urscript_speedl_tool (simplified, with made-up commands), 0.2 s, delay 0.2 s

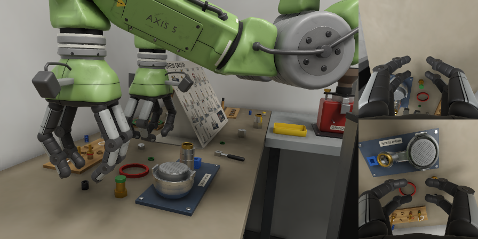R -57 175 571, -2 100 1, -45 0 -89, 32, tips 19 -27 131, 18 21 131, -18 21 131, -18 -21 131. L -125 157 373, 0 100 0, -98 0 20, 32, tips 18 24 146, 18 -24 147, -18 -24 146, -18 24 147. Base. Camera 287, 1 22 97, 100 -3 0

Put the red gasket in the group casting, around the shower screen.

right: speedl(in_tool([-0.057, -0.013, 0.030, -0.02, 0.05, 0.19]), a=5)
right: rq_move(216)
right: set_thumb([0.000, 0.021, -0.011])
right: set_index([0.000, -0.030, -0.015])
right: set_middle([0.000, -0.032, -0.015])
right: set_ring([0.000, 0.031, -0.015])
left: speedl(in_tool([0.000, 0.000, 0.000, 0.00, 0.00, 0.00]), a=5)
left: rq_move(191)
left: set_thumb([0.000, 0.000, 0.000])
left: set_index([0.000, 0.000, 0.000])
left: set_middle([0.000, 0.000, 0.000])
left: set_ring([0.000, 0.000, 0.000])
set_base([0.000, 0.000, 0.00])
